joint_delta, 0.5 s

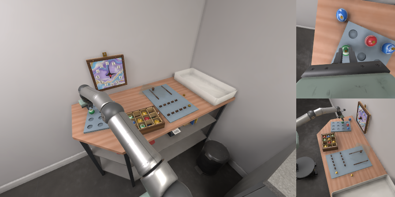R joints -11 69 11 36 -12 54 4, 824 199 76, 36 10 -93, 25 -97 0, 19. Torso joints 530. Camera 8 109 703, 69 -37 -62, -47 -88 0

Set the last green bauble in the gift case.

R500508499499500492500500
